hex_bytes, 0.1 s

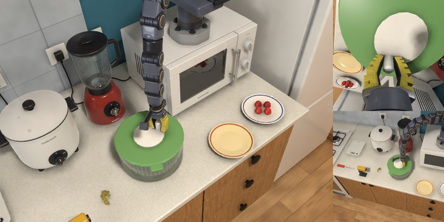R -78 833 715, 0 100 0, -88 0 48, 20. Camera 992, -4 73 68, 100 6 0

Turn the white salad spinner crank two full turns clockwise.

800800800800800800FCF
